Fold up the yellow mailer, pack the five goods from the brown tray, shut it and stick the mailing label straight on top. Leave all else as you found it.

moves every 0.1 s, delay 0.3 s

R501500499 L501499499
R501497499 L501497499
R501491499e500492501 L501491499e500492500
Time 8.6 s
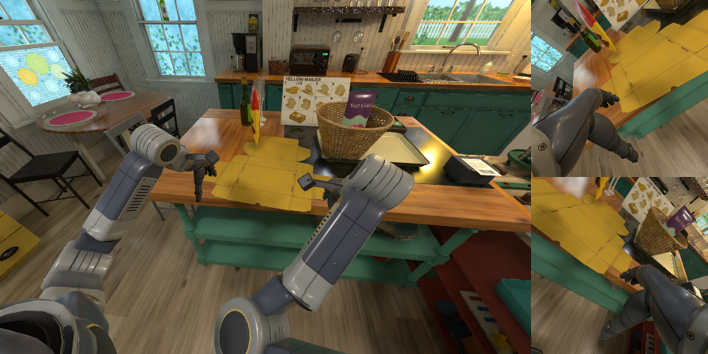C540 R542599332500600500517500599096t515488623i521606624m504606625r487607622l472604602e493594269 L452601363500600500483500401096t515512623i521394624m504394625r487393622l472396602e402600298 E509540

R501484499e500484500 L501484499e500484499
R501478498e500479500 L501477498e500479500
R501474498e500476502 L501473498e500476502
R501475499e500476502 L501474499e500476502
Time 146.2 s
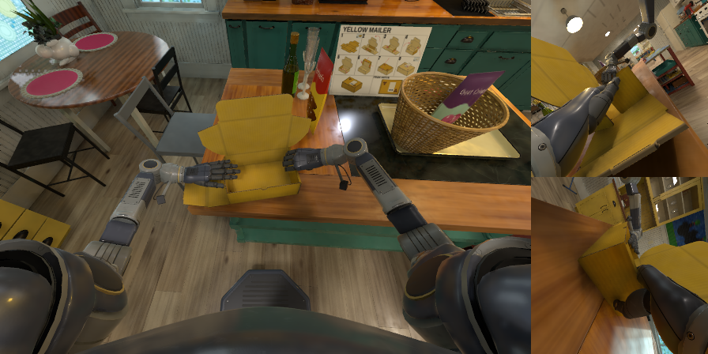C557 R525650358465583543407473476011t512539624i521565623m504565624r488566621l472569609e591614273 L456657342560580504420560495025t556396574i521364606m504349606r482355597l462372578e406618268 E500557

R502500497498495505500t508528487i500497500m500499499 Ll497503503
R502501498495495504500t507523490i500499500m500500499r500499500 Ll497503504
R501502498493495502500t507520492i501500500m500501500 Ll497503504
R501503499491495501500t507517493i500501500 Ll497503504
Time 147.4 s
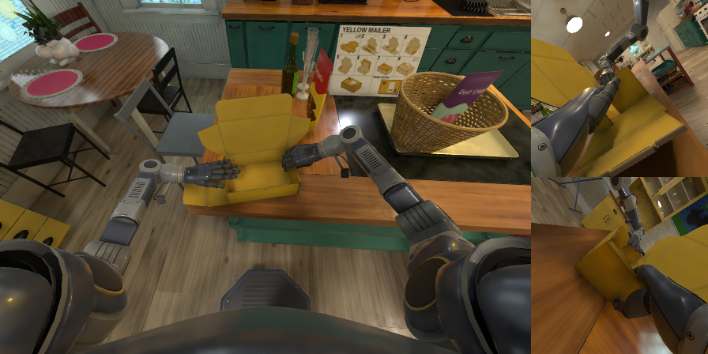C557 R525652358468593518406472479015t514540624i521572625m505568624r488568621l472570609e589606286 L456657342560580504420560495025t556396574i520363605m504349606r482355597l459372579e405618268 E500557

Ll499503504
Rt504512496i500496499
R498504500499500499500t505522491i499491498m500496499r500498500
R498504500500500498500t506529486i499487497m500494498r500497499l500499500
R497504500500500497500i500490498m501494498r500496499
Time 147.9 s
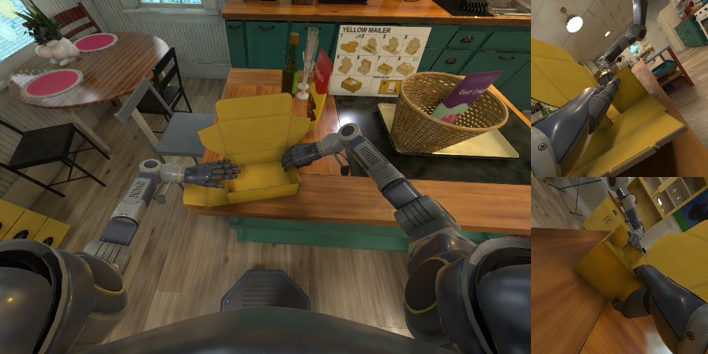C557 R525652358469594516406472480015t514540624i521571625m504568625r488568621l472570609e589606287 L456657342560580504420560495025t556396574i520363604m504349606r482355597l459373579e405618268 E500557

R497504499500500497500t506529485m500495498l500497500 Ll499503504
R496504499500500498500i500496499
R496504499500500498500r500499500
R495503499500500498500l501500500 Li500501501
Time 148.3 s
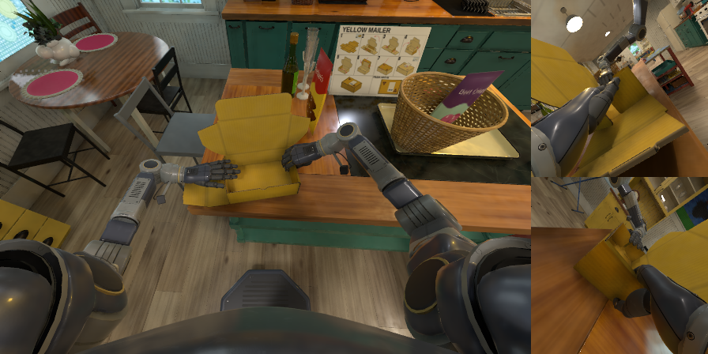C557 R525652358474595517405477480006t514543623i521563623m504563623r488565620l472569609e590605287 L456657342560580504420560494025t556396574i520363604m504349606r482355597l459373579e405618269 E500557

R495503499500500498500t506527486r500498500l501501500e500497502
Ri500495499e500497502
R497503499t505525487l500499500 Li501501501
Ri500494498
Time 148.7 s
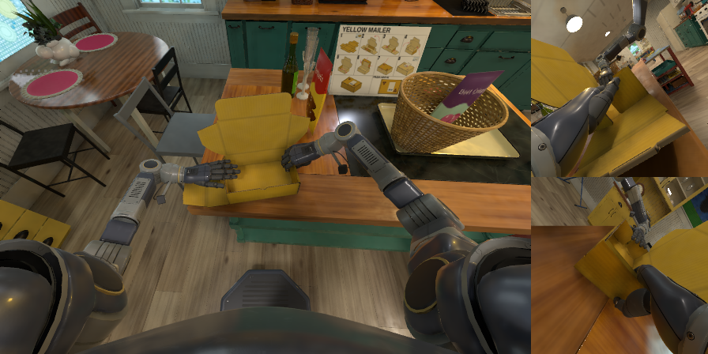C557 R525652358477596518404481481005t514544622i521564623m504564623r488565620l472567609e590605287 L456657342559580504420560495025t556396574i520363604m504349606r482355597l459373579e405618268 E500557

Li501501501
hold
Rl500501500 Lr499501501l498503504
Rm501496499
Lr499501502
Rt504525487l500499500 Lr500501502l499503504
R497503498504500502500 Lr501501501
R497504497508500503500 L500507498r501498498l500503504
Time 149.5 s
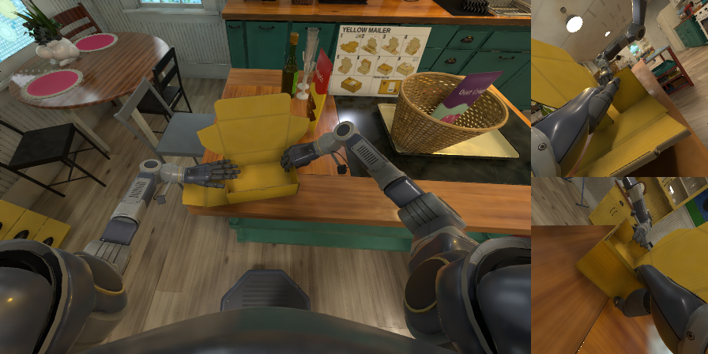C557 R525653358478596518404482481004t514545622i521564623m504564623r487565621l473568609e590604288 L456657342559580504420560495025t556396574i519363604m504349606r482356598l459372579e405618268 E500557

R497505497510500503500 Lr501498498l500503504
R498505497511500503500 Ll501503504
R498506496512499503500r500498499l500501500 Lr499499498
R498507497511498503500 Lr498499498
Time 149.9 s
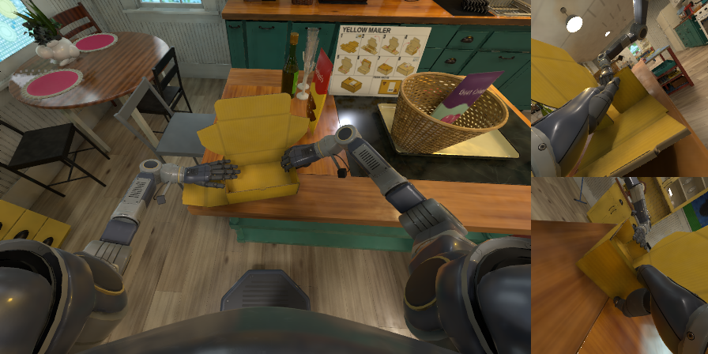C557 R525653358476593527404481480004t514545622i521564623m504564623r487565621l473568609e592607283 L456657342559580504420560495025t556396574i519363604m504349606r483353596l459373580e405618268 E500557

R498509497508498503500 Lr497499498l500503504
R498513497506498503500t503526487r500499500 Lr496499498l499503504
R498516496505497502500
R498519496505497502500 Ll498503504
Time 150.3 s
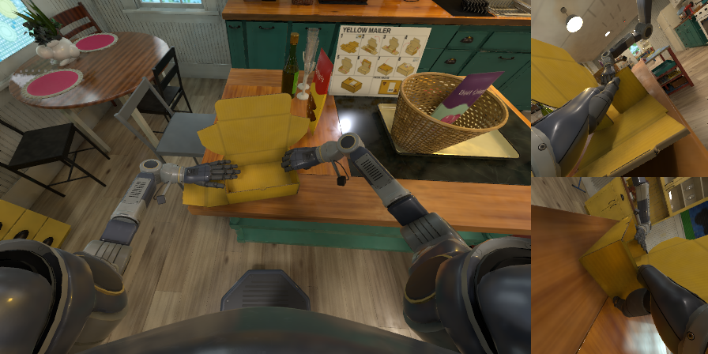C557 R525652358475589539404482479005t516544623i521564623m505564624r487565621l473568609e592611277 L456657342560580504420560495025t556396574i519363604m504349606r482353596l460374581e405618268 E500557

Lr500498498
Lr502498498
Lr504498498l500503504
Lr504498498
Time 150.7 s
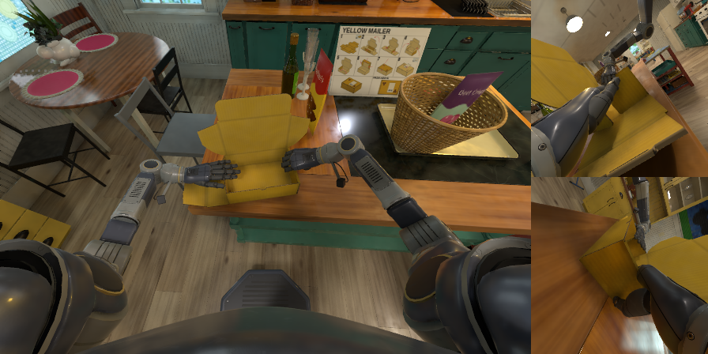C557 R525653359475588539404482481005t515544623i521564623m505564624r487565621l473568609e592611277 L456657342560580504420560495025t556396574i519363604m504349606r480354596l459374581e406618269 E500557

Lr501499498l501503504
Li501500500r499499499l501503504
L501506499r498499498
R498516497 L501501499r497499498
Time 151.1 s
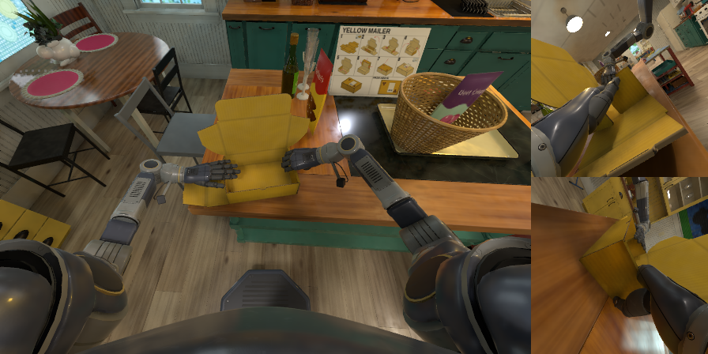C557 R525653358475589539404482481005t515544622i521564623m505564624r487565621l473569609e592611277 L456657342560580504420560495025t556396574i519363604m504349606r484352593l459374581e406618269 E500557

R499513497 L501495498r496499498e495498499
R499510497 L501490498r496499498l499503504
R499508497506496502500e499505493 L500486499i500499499r499498498l498503504
L500485500500500501500r502498498l498503503
